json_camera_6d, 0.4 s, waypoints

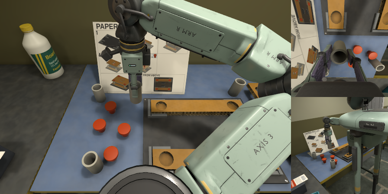R -35 -33 481, -1 66 75, 1 75 -66, 42. Base. Head 0 49. Camera 496, 0 -66 -75
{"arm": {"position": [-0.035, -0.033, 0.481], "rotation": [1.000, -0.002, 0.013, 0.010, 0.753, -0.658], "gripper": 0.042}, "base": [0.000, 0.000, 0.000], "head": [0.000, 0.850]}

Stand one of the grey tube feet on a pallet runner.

{"arm": {"position": [0.051, -0.019, 0.508], "rotation": [1.000, -0.004, 0.010, 0.010, 0.749, -0.662], "gripper": 0.039}, "base": [0.000, 0.000, 0.000], "head": [0.002, 0.849]}
